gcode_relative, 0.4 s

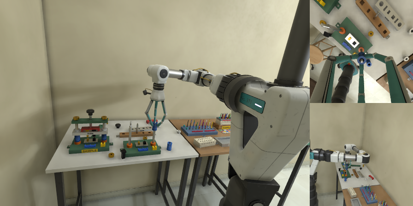R 337 -367 161, -1 -1 -100, -81 -59 1, 22, tips 0 -17 199, 15 9 199, -15 9 199. Base. Camera 321 417 515, 3 -96 -28, -99 -7 10

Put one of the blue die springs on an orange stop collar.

G91 G1 X-0.8 Y0.0 Z-55.7 A0.0 B0.0 C0.0 S7.6
M100 (thumb) 0.0 -2.2 1.2
M100 (index) 2.6 0.5 1.0
M100 (middle) -2.4 2.2 1.0
